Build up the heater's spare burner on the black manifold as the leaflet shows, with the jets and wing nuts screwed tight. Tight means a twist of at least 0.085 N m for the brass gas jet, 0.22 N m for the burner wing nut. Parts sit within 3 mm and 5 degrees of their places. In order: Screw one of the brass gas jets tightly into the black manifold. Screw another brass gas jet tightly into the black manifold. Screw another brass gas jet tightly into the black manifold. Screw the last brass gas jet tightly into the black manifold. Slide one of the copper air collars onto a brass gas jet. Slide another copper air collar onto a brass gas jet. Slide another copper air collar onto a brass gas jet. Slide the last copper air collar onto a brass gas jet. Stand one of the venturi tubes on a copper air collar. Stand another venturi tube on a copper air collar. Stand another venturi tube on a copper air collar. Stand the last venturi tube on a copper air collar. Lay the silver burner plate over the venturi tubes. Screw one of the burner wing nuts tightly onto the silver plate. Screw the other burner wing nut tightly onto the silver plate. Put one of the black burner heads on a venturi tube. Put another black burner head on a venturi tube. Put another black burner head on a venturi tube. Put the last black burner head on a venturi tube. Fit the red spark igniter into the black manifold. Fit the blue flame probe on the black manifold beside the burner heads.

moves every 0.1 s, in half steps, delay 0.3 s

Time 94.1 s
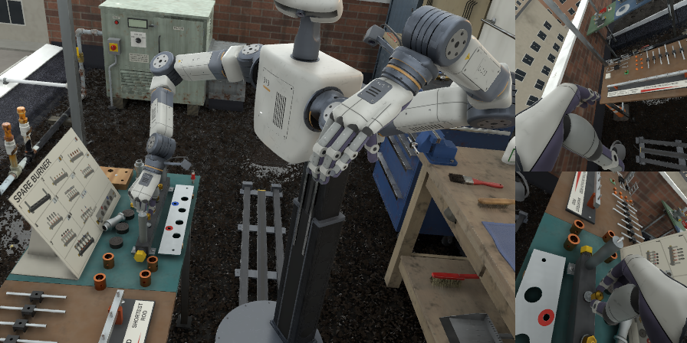C531 R435724537500600500465500406004t515534624i515560625m507545563r490543556l478542551e434638633 L543585401500600500587500550096t515512623i521394624m504394625r487393622l472396602e623574456

hold
R500504500
R498508499
R497512501
R499514502
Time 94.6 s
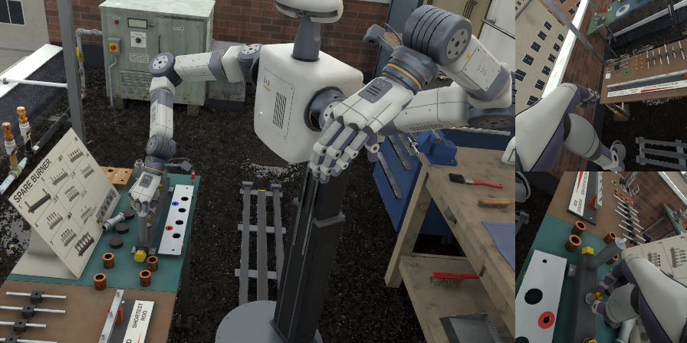C531 R435725536500600500465500406004t515534624i515560625m507545563r490543556l478542551e434638632 L543585402500600500587500550096t515512623i521394624m504394625r487393622l472396602e623574456

R500512500
R501508498
R500506500
R499508502
hold
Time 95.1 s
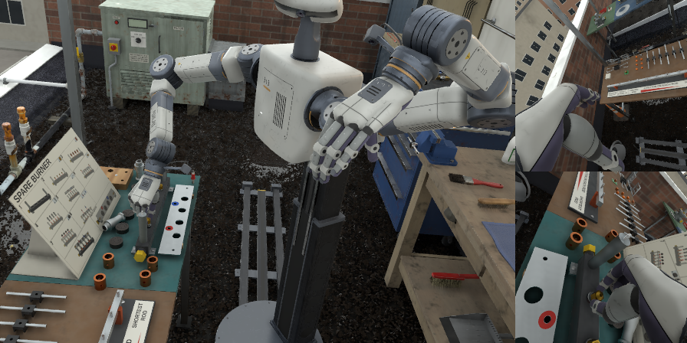C531 R435728536500600500465500406004t515534624i516560625m507545563r490543556l478542551e434640632 L543585402500600500587500550096t515512623i521394624m504394625r487393622l472396602e623574456

hold
R499504502500506500500
R499504502500514500500
R499504502500520500500
R499504502502520501500
